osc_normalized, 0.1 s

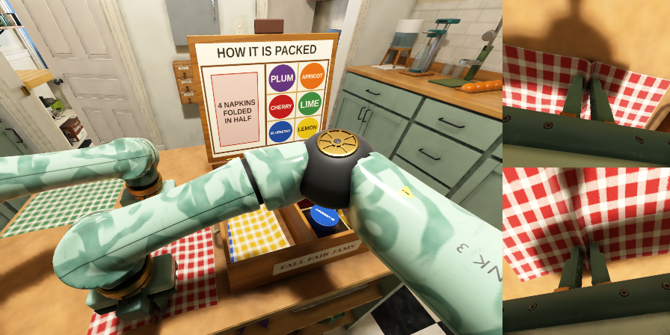R 325 179 13, 1 0 -100, 27 -96 0, 12. L 506 232 13, 1 1 -100, 28 -96 -1, 12. Base. Head 0 38. Camera 199 0 437, 79 0 -62, 0 -100 0

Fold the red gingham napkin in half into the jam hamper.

[0.000, 0.000, 0.000, 0.000, 0.003, 0.001, 0.79, -0.003, -0.001, 0.000, -0.003, -0.001, -0.001, 0.78, 0.000, 0.000, 0.000, 0.000, 0.000]
